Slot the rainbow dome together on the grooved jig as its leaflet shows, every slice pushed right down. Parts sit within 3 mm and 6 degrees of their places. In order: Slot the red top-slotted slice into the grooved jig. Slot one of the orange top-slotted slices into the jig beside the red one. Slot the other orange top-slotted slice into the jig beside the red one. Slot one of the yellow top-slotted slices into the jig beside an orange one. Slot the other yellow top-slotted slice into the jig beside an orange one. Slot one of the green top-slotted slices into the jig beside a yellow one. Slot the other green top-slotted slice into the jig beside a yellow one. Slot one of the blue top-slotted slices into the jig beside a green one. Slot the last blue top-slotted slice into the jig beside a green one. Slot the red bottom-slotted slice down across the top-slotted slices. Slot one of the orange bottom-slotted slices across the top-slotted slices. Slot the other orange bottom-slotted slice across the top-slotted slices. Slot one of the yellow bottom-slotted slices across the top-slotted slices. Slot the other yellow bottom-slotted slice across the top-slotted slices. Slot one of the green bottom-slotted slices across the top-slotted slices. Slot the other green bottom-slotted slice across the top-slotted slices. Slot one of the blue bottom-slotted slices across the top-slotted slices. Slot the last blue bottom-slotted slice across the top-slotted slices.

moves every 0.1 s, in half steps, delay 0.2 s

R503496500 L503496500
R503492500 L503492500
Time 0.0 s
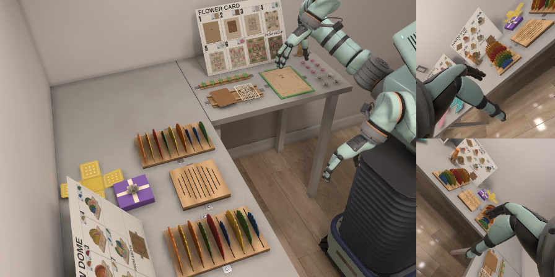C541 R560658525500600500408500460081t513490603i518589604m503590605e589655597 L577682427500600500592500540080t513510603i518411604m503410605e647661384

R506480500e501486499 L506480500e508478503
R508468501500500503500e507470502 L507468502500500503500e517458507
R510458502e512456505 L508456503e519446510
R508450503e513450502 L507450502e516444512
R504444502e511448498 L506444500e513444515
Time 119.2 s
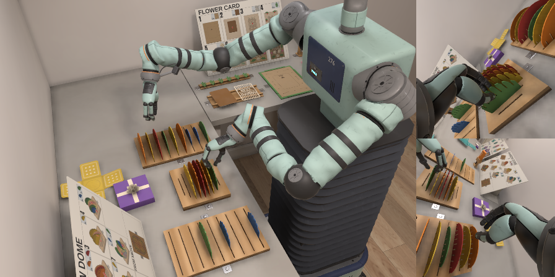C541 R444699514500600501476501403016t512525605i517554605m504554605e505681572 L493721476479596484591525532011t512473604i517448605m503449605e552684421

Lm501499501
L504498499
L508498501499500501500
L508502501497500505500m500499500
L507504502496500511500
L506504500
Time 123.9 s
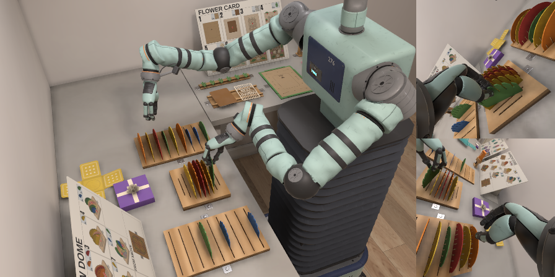C541 R444699514500600501476501403016t512525605i517554605m504554605e505681572 L493719477481597487592522533000t512466604i518457606m504452604e551684421

L506488495510500502500
L504492496t502494498m500503499
L503496497501500501500
hold
hold
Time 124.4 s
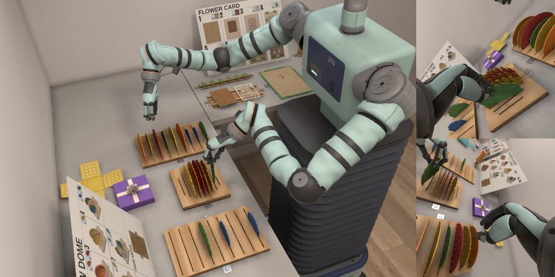C541 R444699514500600501476501403016t512525605i517554605m504554605e505681572 L494716476481598496592520534000t512466604i518457606m504453604e553683417

L504498502500496503500
L504500502500490506500
L506504500498484507500
L507506502496480511500
L505506503496482511500e505522527
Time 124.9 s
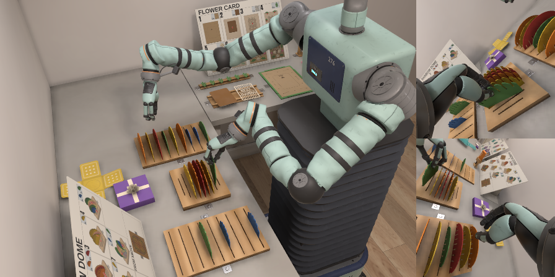C541 R444699514500600501476501403016t512525605i517554605m504554605e505681572 L494717476478597494589522539000t513466604i518457606m504453604e554685418

L504504502497484508500
L506508500497488505500
L504510499498494504500
L503506500
hold
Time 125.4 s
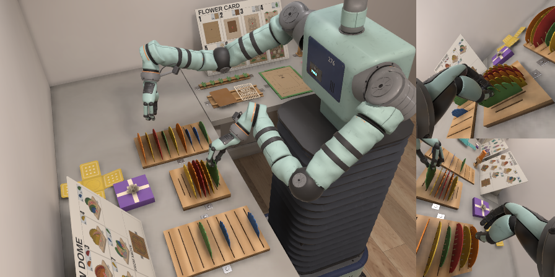C541 R444699514500600501476501403016t512525605i517554605m504554605e505681572 L494720476472595488581530551000t513466604i518457606m504453604e556691425

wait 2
L501500499501502499500
L501504499500504497500
L501504499
L500504497
L499504499501500501500t503493498
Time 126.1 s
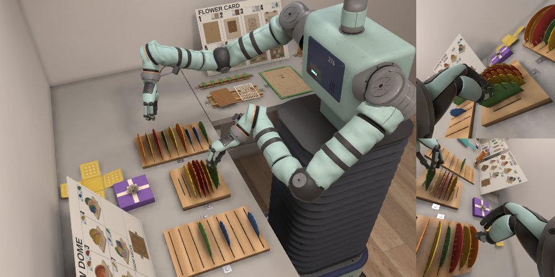C541 R444699514500600501476501403016t512525605i517554605m504554605e505681572 L494721476473596488581529550000t513466604i518457606m504453604e556691425

L496502501501500504500
L497504500501502507500
L499506496502502509500
L500506494502502509500
L502506496504502507500e496490490
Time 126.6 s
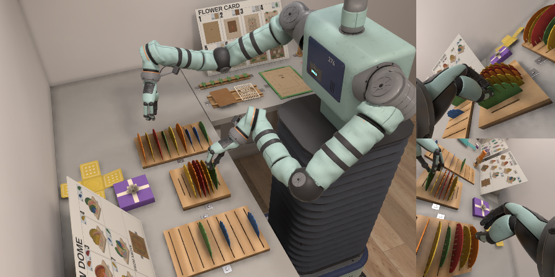C541 R444699514500600501476501403016t512525605i517554605m504554605e505681572 L493723476470595489581531550000t513466604i518457606m504453604e556690424

L500506497
hold
L501498499
L500498500499500499500
hold
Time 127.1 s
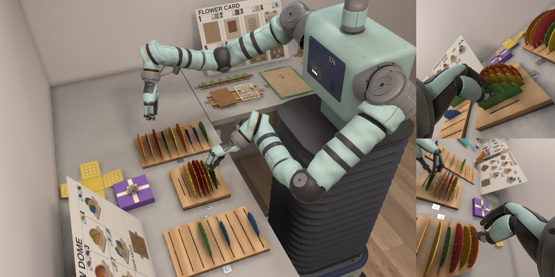C541 R445698514500600501476501403016t512525605i517554605m504554605e505681572 L493724476465593491580535549000t513466604i518457606m504453604e556689422

hold
hold
hold
L500498500499498499500t502495498i499505498
L500496500t501498500i500502500m500501500
Lt500501500i500499500m500499500
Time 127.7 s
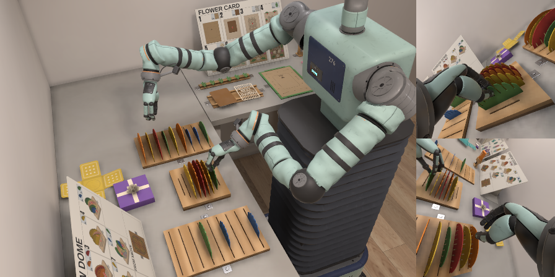C541 R445699514500600501476501403016t512525605i517554605m504554605e505681572 L493724476466593491580534549000t513466604i518457606m503453604e556689422

L503494500t500501500i500498500m500498500
L504486502t500501500i500498500m500497500
L506478500t500502500i500497500m500497500
L508468501t500504500i500494500m500494500
L509458498i500493500m500494501
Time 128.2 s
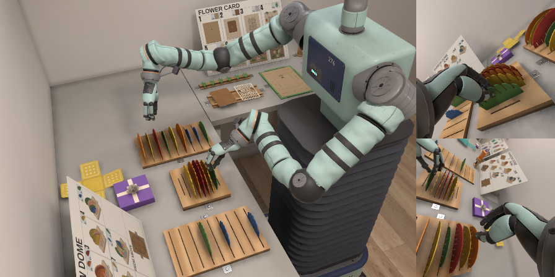C541 R444699514500600501476501403016t512525605i517554605m504554605e505681572 L493723476466594490580534550002t512469604i518455606m503452604e556690423

L505450472500502497500t500503500m500497501e497482473
L497448439500504494500i499497500m500501501
L489464406502506490500m500502500
L486486382502510485500e522428392
L484494373503512482500e534418393
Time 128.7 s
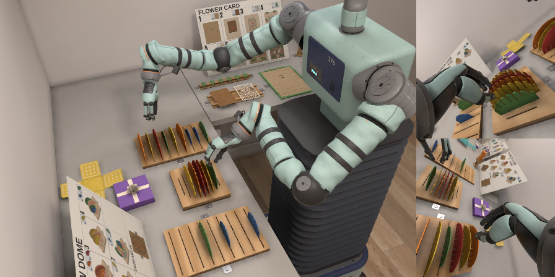C541 R444699514500600501476501403016t512525605i517554605m504554605e505681572 L493712470468594491581532548013t512473604i518448606m503446605e557687416

L484496373501512480500e544422408
L484496373501512480500e547428424
L484498376503512482500e548442439
L486508390502510485500e538458458
L489526406502508487500
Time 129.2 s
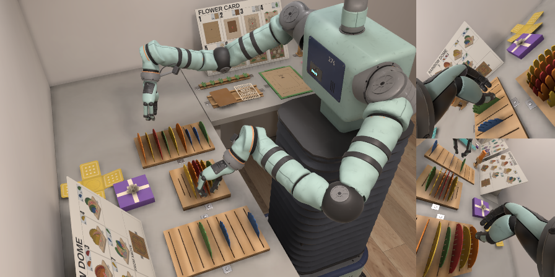C541 R445699514500600501476501403016t512525605i517554605m504554605e506681572 L489711435484599495591517539012t512473604i517448606m503448605e567667390

L494544442501506492500
L499554474
L502546493501500499500
L503530500
L503514503
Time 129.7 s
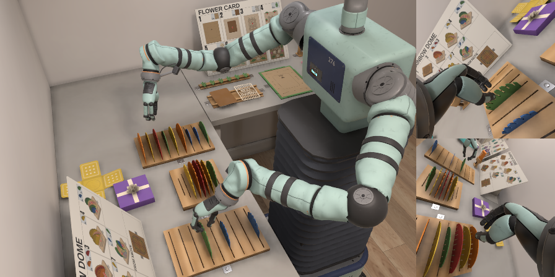C541 R444699514500600501476501403016t512525605i517554605m504554605e505681572 L487720414494600497594506533012t512473604i517448606m503448605e574663384

L503502503499500501500
hold
hold
hold
hold
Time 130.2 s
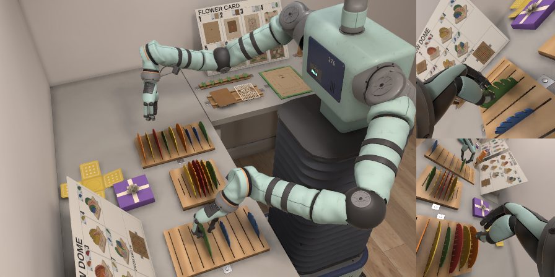C541 R445699514500600501476501403016t512525605i517554605m504554605e505681572 L487725414494600497594506533012t512473604i517448606m503448605e575666385

L501496501
hold
L501496501
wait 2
Lt500497500i500504500m500503500
Lt500495500i500506500m500505500
Li500506500m500505500
Lt500495500i500507500m500505500
Lt500496500i500506499m500505500
Lt500495500m500505500
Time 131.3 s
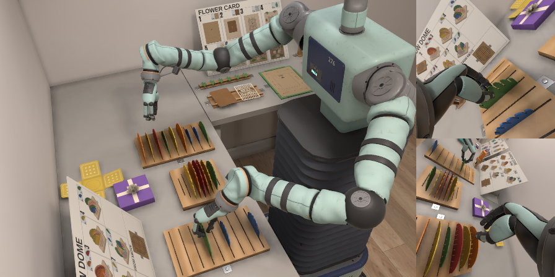C541 R445699514500600501476501403016t512525605i517554605m504554605e505681572 L487725414494600497594506533004t512469604i518452606m503452605e575666385

Lt501497499m500500499
Lt501492497i500505498m500500499
L501494501t501491496i499506498m500501498
L501482501i499507498m500503499
L501464501
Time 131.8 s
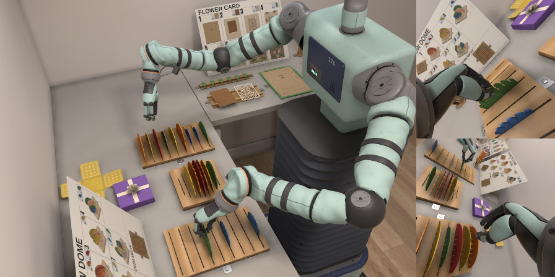C541 R445699514500600501476501403016t512525605i517554605m504554605e505681572 L487725414494600497594506533000t513467605i518456606m503455605e575666385

L501438501
L501416504
L494400521e482448495
L486398544501500499500e460448509
L474430576
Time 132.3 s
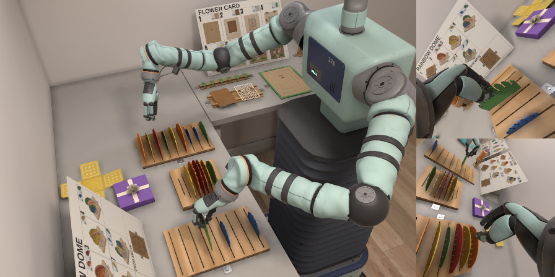C541 R445699514500600501476501403016t512525605i517554605m504554605e505681572 L487712415494600497594507533000t512467604i517457606m503455605e574660383

L462468605500500497500
L459488619500502497500
L460496621500502497500
L460498621
L462502617501500499500
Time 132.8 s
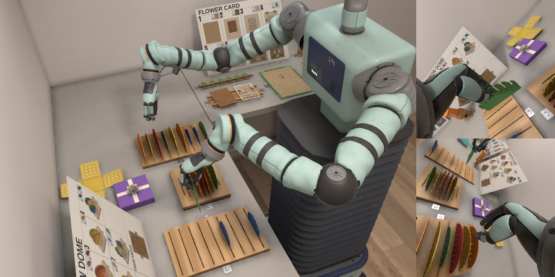C541 R444699514500600501476501403016t512525605i517554605m504554605e505681572 L478697437496600498594504533000t512467604i517457606m503455605e557654393

L471526597
L478552572
L489564539e489532542
L498562510e502528517
L503550497
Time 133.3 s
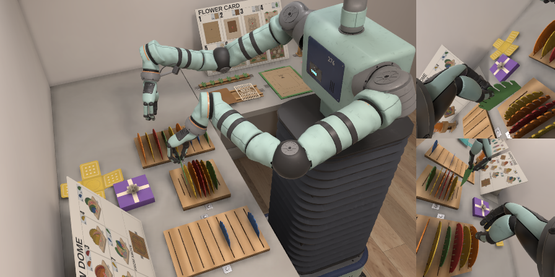C541 R444699514500600501476501403016t512525605i517554605m504554605e505681572 L468704466498600499594502533000t512467604i517457606m503455605e540659417

L504532496
L504514499
hold
hold
hold
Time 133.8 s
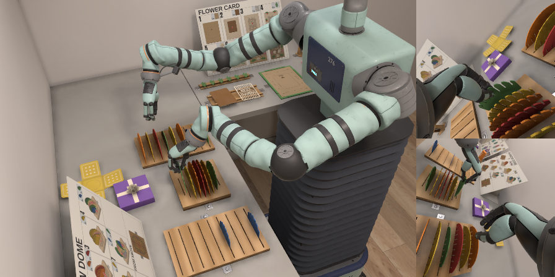C541 R444699514500600501476501403016t512525605i517554605m504554605e505681572 L467716467498600499595503533000t512467604i517457606m503455605e541664419

hold
hold
L503496497
L504496496
hold
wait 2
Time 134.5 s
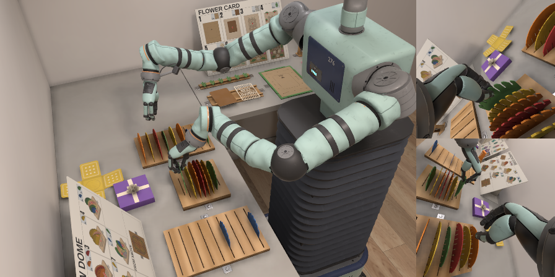C541 R444699514500600501476501403016t512525605i517554605m504554605e505681572 L468716467498600499594503533000t512467604i517457606m503455605e541664419

L504502502500498497500
L504506502500494497500
L504508502499490496500
L506510500499490496500
L504512502
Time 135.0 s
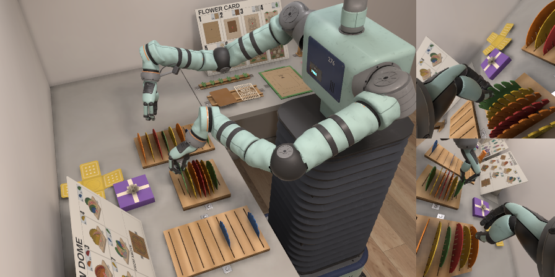C541 R444699514500600501476501403016t512525605i517554605m504554605e505681572 L468717467499600499593501536000t512467604i517457606m503455605e541665420

L504510502500498500500
L504504499
hold
hold
hold
